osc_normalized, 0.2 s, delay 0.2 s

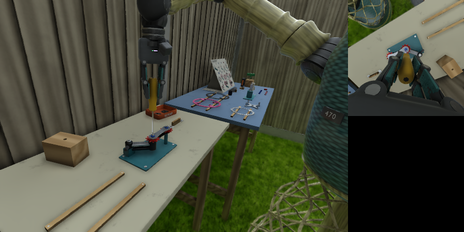R 665 -118 233, 0 0 -100, 97 26 0, 24. Camera 609 415 369, -2 -93 -38, -100 0 6

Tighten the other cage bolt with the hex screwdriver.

[-0.006, 0.002, -0.001, -0.008, 0.002, -0.663, 1.00]
